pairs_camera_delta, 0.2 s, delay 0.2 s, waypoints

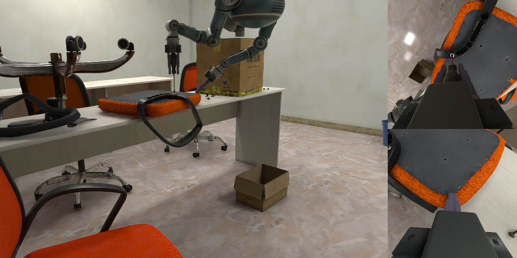R 20 -221 1812, -70 70 17, -2 -25 97, 0. L -104 -297 1594, 1 97 26, -100 1 2, 30. Camera 1075, -1 -97 -25

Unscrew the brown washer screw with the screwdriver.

R: position x=+1 y=+11 z=+2 rotation rx=-0.3 ry=+0.3 rz=-0.9 | L: position x=-2 y=+2 z=-2 rotation rx=-0.8 ry=-43.5 rz=-11.8 grip=-30
